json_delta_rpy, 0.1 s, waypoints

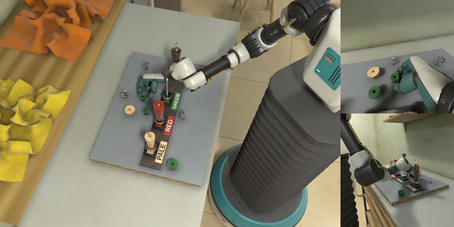R 472 -450 41, 63 25 -74, 37 -93 0, 10, tips 15 27 124, 16 61 125, 6 44 72, -10 40 63, -21 39 57. Base. Camera 754 261 1162, -26 -44 -86, -86 50 0

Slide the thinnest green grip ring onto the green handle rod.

{"arm": {"position": {"x": -3.7, "y": 1.5, "z": 38.3}, "rotation": {"roll": -0.5, "pitch": 0.2, "yaw": -0.5}, "grip": 0.00, "thumb": {"thumb_x": 1.0, "thumb_y": 9.8, "thumb_z": -1.9}, "index": {"index_x": 1.2, "index_y": -8.7, "index_z": -2.3}, "middle": {"middle_x": 0.0, "middle_y": 0.1, "middle_z": -4.7}, "ring": {"ring_x": 0.1, "ring_y": -0.1, "ring_z": -4.8}, "little": {"little_x": 0.5, "little_y": 0.1, "little_z": -2.9}}, "base": {"forward": 0.0, "left": -0.5, "turn_left": 0.0}}
